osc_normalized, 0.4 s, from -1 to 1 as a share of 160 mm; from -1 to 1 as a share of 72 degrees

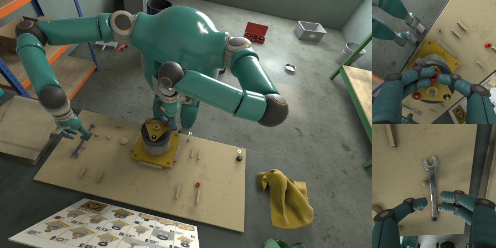R 460 -302 54, 0 1 -100, 1 -100 -1, 22, tips 0 -20 130, 12 19 131, -12 19 131. L 365 44 176, 0 0 -100, 81 59 0, 6, tips 0 14 130, 12 -6 131, -12 -13 131. Base. Camera 774 139 766, -59 -4 -81, -23 97 12

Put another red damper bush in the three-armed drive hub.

[0.000, 0.000, 0.000, 0.000, 0.000, 0.000, 0.64, 0.000, 0.000, 0.000, 0.000, 0.000, 0.000, 0.000, 0.000, 0.000, -0.001, -0.001, -0.053, 0.000, 0.000, 0.000, 1.00, 0.000, 0.000, 0.000, 0.000, 0.000, 0.000, 0.000, 0.000, 0.000, 0.000, 0.000, 0.000]
